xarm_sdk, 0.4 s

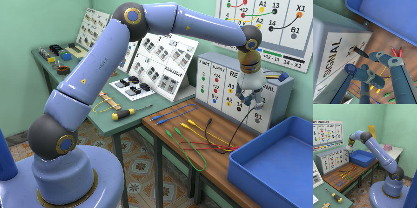R 676 -158 156, 35 -4 -93, -93 11 -36, 29, tips 0 28 102, 17 9 147, -17 9 147. Base. Camera -34 -523 582, 53 68 -50, 78 -62 -2
arm.set_servo_cartesian([675.6, -158.1, 155.7, -159.1, 0.0, -96.6])
arm.set_gripper_position(171)
arm.move_thumb(0.0, 28.4, 102.1)
arm.move_index(16.7, 9.3, 146.6)
arm.move_middle(-17.0, 9.4, 146.8)
base.move(0.0, 0.0, 0.0)

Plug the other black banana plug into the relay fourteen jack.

arm.set_servo_cartesian([646.5, -90.7, 171.7, -156.0, 1.5, -86.0])
arm.set_gripper_position(169)
arm.move_thumb(0.0, 28.3, 102.3)
arm.move_index(16.5, 9.3, 146.6)
arm.move_middle(-16.9, 9.0, 146.8)
